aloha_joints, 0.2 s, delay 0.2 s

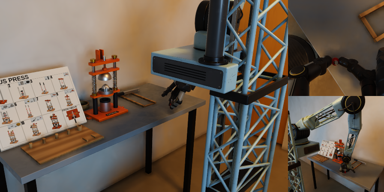R joints 77 66 28 131 0 -5 -26, 425 -213 46, 32 33 -89, 80 -60 7, 12, tips 0 -21 175, 30 104 173, 0 15 177, -30 100 174. Torso joints 616. Base. Camera -520 963 629, 66 -67 -34, -71 -71 1
[1.339, 1.153, 0.497, 2.289, 0.006, -0.095, -0.461, 0.08, 0.000, -0.021, 0.175, 0.030, 0.104, 0.173, 0.000, 0.015, 0.177, -0.030, 0.100, 0.174, 0.616, 0.000, 0.000, 0.000]

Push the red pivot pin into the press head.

[1.379, 0.957, 0.577, 2.379, 0.045, 0.000, -0.408, 0.00, 0.000, -0.014, 0.172, 0.030, 0.108, 0.170, 0.000, 0.005, 0.173, -0.030, 0.098, 0.175, 0.616, 0.000, 0.000, 0.000]
